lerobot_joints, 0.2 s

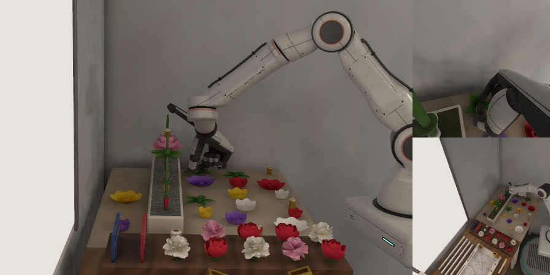R joints 34 35 96 -68 69 127, 485 -479 8, 18 -25 -95, -81 -59 0, 1, tips 25 50 154, 26 81 156, 9 62 97, -14 58 87, -30 57 79. Torso joints 430. Base. Camera 1030 1157 553, -32 -92 -24, -95 31 5
{"j1.pos": 34.1, "j2.pos": 34.9, "j3.pos": 95.6, "j4.pos": -68.2, "j5.pos": 69.4, "j6.pos": 127.0, "grip.pos": 0, "thumb_x.pos": 24.6, "thumb_y.pos": 49.7, "thumb_z.pos": 154.0, "index_x.pos": 25.8, "index_y.pos": 81.3, "index_z.pos": 156.2, "middle_x.pos": 9.1, "middle_y.pos": 61.8, "middle_z.pos": 97.3, "ring_x.pos": -13.7, "ring_y.pos": 57.6, "ring_z.pos": 87.3, "little_x.pos": -30.4, "little_y.pos": 56.8, "little_z.pos": 78.8, "t1.pos": 429.7, "forward.pos": 0.0, "left.pos": 0.0, "turn_left.pos": 0.0}

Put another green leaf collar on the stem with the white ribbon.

{"j1.pos": 34.0, "j2.pos": 32.5, "j3.pos": 95.2, "j4.pos": -67.8, "j5.pos": 71.8, "j6.pos": 123.7, "grip.pos": 0, "thumb_x.pos": 24.7, "thumb_y.pos": 50.9, "thumb_z.pos": 153.7, "index_x.pos": 26.0, "index_y.pos": 80.0, "index_z.pos": 155.6, "middle_x.pos": 9.0, "middle_y.pos": 61.7, "middle_z.pos": 97.9, "ring_x.pos": -14.7, "ring_y.pos": 58.1, "ring_z.pos": 86.0, "little_x.pos": -30.1, "little_y.pos": 56.8, "little_z.pos": 78.4, "t1.pos": 429.8, "forward.pos": -0.1, "left.pos": -0.1, "turn_left.pos": 0.0}
